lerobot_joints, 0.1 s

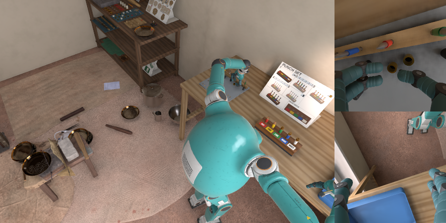R joints 121 120 -97 131 -71 93 124, 277 -403 239, 0 0 -100, 0 100 0, 126, tips 0 -75 146, 12 74 147, -12 74 147. L joints 70 82 -81 61 -90 68 -89, 473 640 31, 0 25 -97, 3 -97 -25, 21, tips 0 20 130, 12 -19 131, -12 -19 130. Torso joints 472. Base. Camera -531 -545 1306, 22 63 -75, 95 -32 0
{"right_j1.pos": 120.5, "right_j2.pos": 120.1, "right_j3.pos": -97.1, "right_j4.pos": 131.4, "right_j5.pos": -70.8, "right_j6.pos": 92.7, "right_j7.pos": 124.5, "right_grip.pos": 100, "right_thumb_x.pos": 0.0, "right_thumb_y.pos": -74.9, "right_thumb_z.pos": 145.6, "right_index_x.pos": 11.5, "right_index_y.pos": 73.6, "right_index_z.pos": 146.7, "right_middle_x.pos": -11.5, "right_middle_y.pos": 73.6, "right_middle_z.pos": 146.7, "left_j1.pos": 70.3, "left_j2.pos": 81.6, "left_j3.pos": -80.8, "left_j4.pos": 61.4, "left_j5.pos": -89.9, "left_j6.pos": 67.8, "left_j7.pos": -89.3, "left_grip.pos": 17, "left_thumb_x.pos": 0.0, "left_thumb_y.pos": 19.5, "left_thumb_z.pos": 129.8, "left_index_x.pos": 11.5, "left_index_y.pos": -18.7, "left_index_z.pos": 130.7, "left_middle_x.pos": -11.5, "left_middle_y.pos": -18.7, "left_middle_z.pos": 130.4, "t1.pos": 471.6, "forward.pos": 0.0, "left.pos": 0.0, "turn_left.pos": 0.0}

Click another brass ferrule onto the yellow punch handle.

{"right_j1.pos": 120.6, "right_j2.pos": 120.2, "right_j3.pos": -97.1, "right_j4.pos": 131.4, "right_j5.pos": -70.8, "right_j6.pos": 92.7, "right_j7.pos": 124.5, "right_grip.pos": 100, "right_thumb_x.pos": 0.0, "right_thumb_y.pos": -74.9, "right_thumb_z.pos": 145.6, "right_index_x.pos": 11.5, "right_index_y.pos": 73.6, "right_index_z.pos": 146.8, "right_middle_x.pos": -11.5, "right_middle_y.pos": 73.6, "right_middle_z.pos": 146.8, "left_j1.pos": 68.8, "left_j2.pos": 80.4, "left_j3.pos": -81.0, "left_j4.pos": 60.4, "left_j5.pos": -90.0, "left_j6.pos": 66.0, "left_j7.pos": -89.2, "left_grip.pos": 17, "left_thumb_x.pos": 0.0, "left_thumb_y.pos": 19.5, "left_thumb_z.pos": 129.9, "left_index_x.pos": 11.5, "left_index_y.pos": -18.8, "left_index_z.pos": 130.6, "left_middle_x.pos": -11.5, "left_middle_y.pos": -18.8, "left_middle_z.pos": 130.3, "t1.pos": 471.6, "forward.pos": 0.0, "left.pos": 0.0, "turn_left.pos": 0.0}
